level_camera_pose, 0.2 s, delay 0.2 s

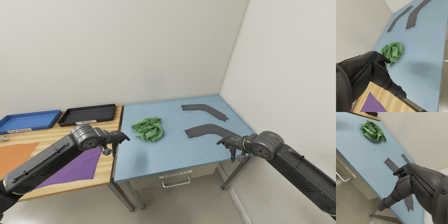R 266 504 309, 0 100 0, -38 0 93, 60, tips 13 -11 103, 13 88 104, 6 36 63, -9 33 56, -18 32 51. L -223 504 335, 0 100 0, -47 0 -88, 60, tips 13 11 103, 13 -88 104, 5 -37 63, -8 -34 56, -18 -33 50. Base. Head 3 40. Camera 849, 0 65 76, 100 0 0
R566626327500600500462500593060t500500500i500500500m500500500r500500500l500500500 L444626334500600500453500412060t500500500i500500500m500500500r500500500l500500500 B500500500 E500500

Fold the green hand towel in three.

Ri500501500l500500501 Li500499500 B598501575
